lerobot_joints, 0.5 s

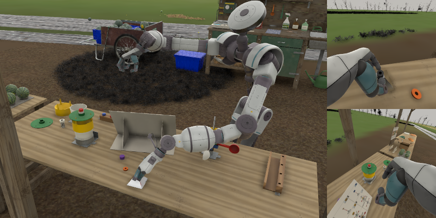R joints 106 49 -73 101 55 -83 92, 830 -216 453, 21 30 -93, 82 -57 0, 20, tips 24 30 133, 25 87 135, 8 54 93. L joints 68 32 -51 62 25 -46 88, 978 313 46, 37 -38 -85, -71 -70 1, 17, tips 24 -32 133, 25 -85 135, 8 -54 93. Torso joints 510. Base. Camera 1397 1494 1085, -39 -80 -45, -90 43 1
{"right_j1.pos": 106.1, "right_j2.pos": 48.7, "right_j3.pos": -72.8, "right_j4.pos": 101.2, "right_j5.pos": 55.0, "right_j6.pos": -83.4, "right_j7.pos": 91.8, "right_grip.pos": 17, "right_thumb_x.pos": 24.1, "right_thumb_y.pos": 29.8, "right_thumb_z.pos": 133.1, "right_index_x.pos": 25.2, "right_index_y.pos": 86.6, "right_index_z.pos": 135.2, "right_middle_x.pos": 8.4, "right_middle_y.pos": 54.1, "right_middle_z.pos": 92.7, "left_j1.pos": 67.7, "left_j2.pos": 32.3, "left_j3.pos": -50.8, "left_j4.pos": 61.8, "left_j5.pos": 25.0, "left_j6.pos": -46.0, "left_j7.pos": 87.6, "left_grip.pos": 15, "left_thumb_x.pos": 24.4, "left_thumb_y.pos": -31.6, "left_thumb_z.pos": 133.4, "left_index_x.pos": 25.4, "left_index_y.pos": -84.7, "left_index_z.pos": 134.8, "left_middle_x.pos": 8.4, "left_middle_y.pos": -54.3, "left_middle_z.pos": 92.7, "t1.pos": 510.1, "forward.pos": 0.0, "left.pos": 0.0, "turn_left.pos": 0.0}

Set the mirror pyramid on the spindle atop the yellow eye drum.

{"right_j1.pos": 106.1, "right_j2.pos": 48.7, "right_j3.pos": -72.8, "right_j4.pos": 101.2, "right_j5.pos": 55.0, "right_j6.pos": -83.4, "right_j7.pos": 91.8, "right_grip.pos": 17, "right_thumb_x.pos": 24.4, "right_thumb_y.pos": 30.0, "right_thumb_z.pos": 133.1, "right_index_x.pos": 25.1, "right_index_y.pos": 86.6, "right_index_z.pos": 135.3, "right_middle_x.pos": 8.4, "right_middle_y.pos": 54.1, "right_middle_z.pos": 92.0, "left_j1.pos": 67.8, "left_j2.pos": 32.3, "left_j3.pos": -50.8, "left_j4.pos": 61.8, "left_j5.pos": 24.9, "left_j6.pos": -46.0, "left_j7.pos": 87.6, "left_grip.pos": 8, "left_thumb_x.pos": 24.4, "left_thumb_y.pos": -36.6, "left_thumb_z.pos": 133.4, "left_index_x.pos": 26.6, "left_index_y.pos": -78.5, "left_index_z.pos": 135.6, "left_middle_x.pos": 8.4, "left_middle_y.pos": -54.3, "left_middle_z.pos": 92.8, "t1.pos": 510.2, "forward.pos": 0.0, "left.pos": 0.0, "turn_left.pos": 0.0}
